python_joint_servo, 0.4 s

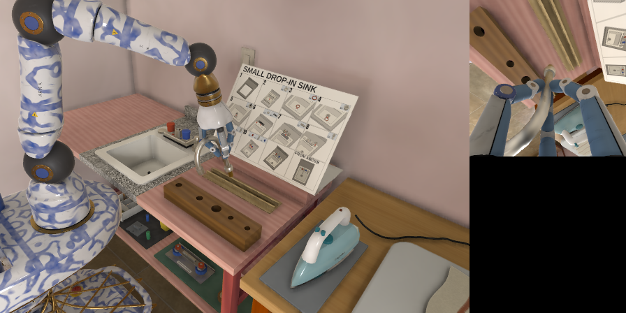R joints 41 3 -1 106 2 57 18, 385 -292 910, 20 -15 -97, 45 -86 23, 7, tips 0 -13 146, 9 6 145, -10 5 146. Torso joints 329. Base. Camera -183 -779 1340, 68 53 -51, 65 -76 6
arm.servo_j([0.723, 0.057, -0.025, 1.844, 0.032, 0.986, 0.315])
arm.gripper.move(0.007)
arm.move_thumb(0.000, -0.013, 0.146)
arm.move_index(0.009, 0.006, 0.145)
arm.move_middle(-0.010, 0.005, 0.146)
torso.move(0.329)
base.move(0.000, 0.000, 0.000)

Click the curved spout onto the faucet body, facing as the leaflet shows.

arm.servo_j([0.589, -0.043, 0.083, 1.955, 0.011, 0.915, 0.564])
arm.gripper.move(0.014)
arm.move_thumb(0.000, 0.008, 0.133)
arm.move_index(-0.014, -0.008, 0.127)
arm.move_middle(0.017, -0.011, 0.125)
